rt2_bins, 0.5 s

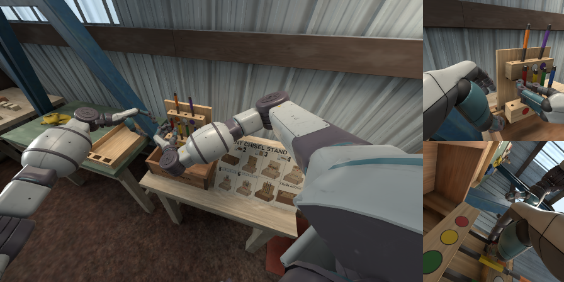R 729 -178 258, 69 -73 0, 73 69 0, 8, tips 22 44 153, 29 72 155, 6 73 155. L 810 -77 259, -30 -56 -77, -53 77 -36, 69, tips 21 -13 153, 30 -102 154, 6 -103 154. Base. Head -32 44. Camera 122 -44 735, 61 -38 -69, -53 -85 0

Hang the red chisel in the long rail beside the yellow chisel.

0 128 128 119 128 128 128 255 128 128 128 128 128 128 128 128 128 128 128 128 128 128 128 107 128 128 128 128 128 128 128 128 128 128 128 128 128 128
